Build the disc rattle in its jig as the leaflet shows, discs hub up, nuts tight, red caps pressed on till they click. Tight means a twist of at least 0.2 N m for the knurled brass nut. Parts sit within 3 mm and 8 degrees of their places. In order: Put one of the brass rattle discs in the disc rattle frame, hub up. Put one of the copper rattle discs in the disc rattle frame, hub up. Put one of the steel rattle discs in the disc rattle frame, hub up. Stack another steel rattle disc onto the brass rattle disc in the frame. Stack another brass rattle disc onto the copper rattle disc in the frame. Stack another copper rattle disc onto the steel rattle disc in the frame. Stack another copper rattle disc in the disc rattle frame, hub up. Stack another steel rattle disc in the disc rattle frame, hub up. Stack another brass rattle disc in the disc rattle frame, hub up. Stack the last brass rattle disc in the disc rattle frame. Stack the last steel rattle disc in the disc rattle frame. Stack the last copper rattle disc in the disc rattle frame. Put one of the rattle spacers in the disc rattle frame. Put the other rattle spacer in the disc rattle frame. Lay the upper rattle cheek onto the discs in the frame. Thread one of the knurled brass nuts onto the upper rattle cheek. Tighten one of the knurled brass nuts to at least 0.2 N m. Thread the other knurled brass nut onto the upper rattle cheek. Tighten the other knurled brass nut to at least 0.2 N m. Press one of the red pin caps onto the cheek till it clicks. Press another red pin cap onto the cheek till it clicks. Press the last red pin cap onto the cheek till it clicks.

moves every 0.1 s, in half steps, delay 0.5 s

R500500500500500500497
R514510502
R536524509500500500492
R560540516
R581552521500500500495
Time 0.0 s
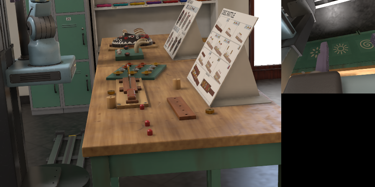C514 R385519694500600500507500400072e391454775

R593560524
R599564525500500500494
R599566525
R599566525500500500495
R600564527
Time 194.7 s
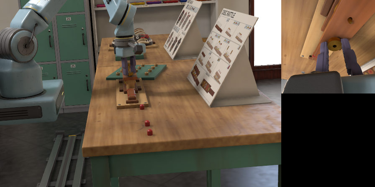C514 R484584644500600500574500568024e449485699

R504500492500432500500
R510500493500410500500
R514500495500396500500
R515500497498388501500
R516500501500386500500
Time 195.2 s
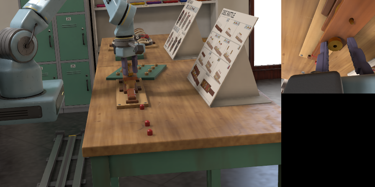C514 R484584643500600500566500575033e448482696

R516500506500384500500
R513500508500384500500
R511500512500384500500
R509500513500386500500
R505498514500384500500
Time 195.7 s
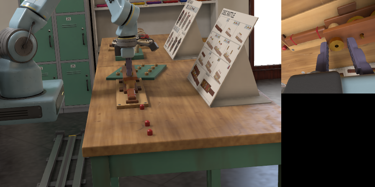C514 R487584642500600500481500598033e447474682

R502500516500386500500
R499500516500386500500
R496500515500386500500
R492500513498386501500
R488500511498386501500
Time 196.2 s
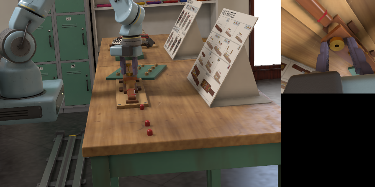C514 R490584645500600500404500528033e445469669

R487500509500384500500
R485500506500384500500
R485500503500386500500
R484500499500384500500
R484500494500384500500
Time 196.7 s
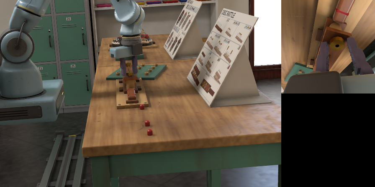C514 R489584648500600500423500436033e443467662

R485500493500384500500
R489500491500386500500
R491500487500386500500
R492500486500384500500
R496500483500384500500
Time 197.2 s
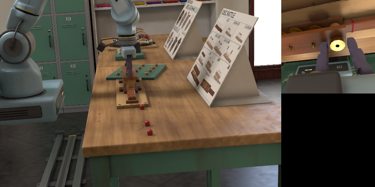C514 R485584649500600500532500405033e440464650

R498502484500386500500
R504502485500386500500
R507500485500384500500
R510500486500384500500
R510500490500390500500
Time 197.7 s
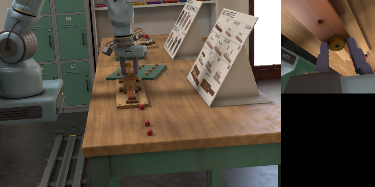C514 R482584646500600500599500485033e438464639

R513500494500398500500
R512500496500416500495
R507500500501448502500
R504500502500474500500
R502500503500480500500
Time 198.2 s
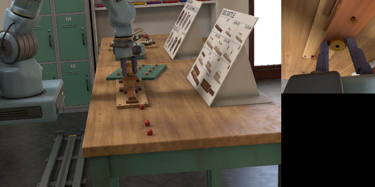C514 R484584642501600500559500581033e438467627

R502500503500484500472
hold
hold
hold
R498502501500512500500
